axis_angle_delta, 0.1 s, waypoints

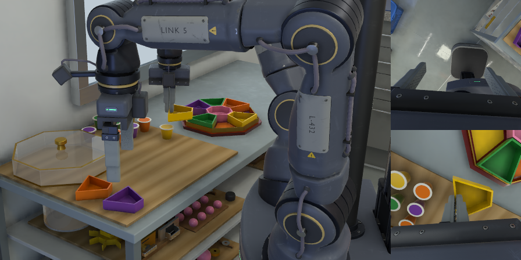R 385 -510 84, 0 0 -100, -100 -5 0, 2. L 385 199 265, 0 0 -100, 0 -100 0, 110. Base. Camera 202 1103 705, 6 -92 -39, -100 -7 2

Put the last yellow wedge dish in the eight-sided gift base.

right position: -3.1 -8.8 -0.6; rotation: 0.01 0.01 1.00 7.3; gripper: 0.0
left position: 0.0 0.0 0.0
base: 0.0 0.0 0.0
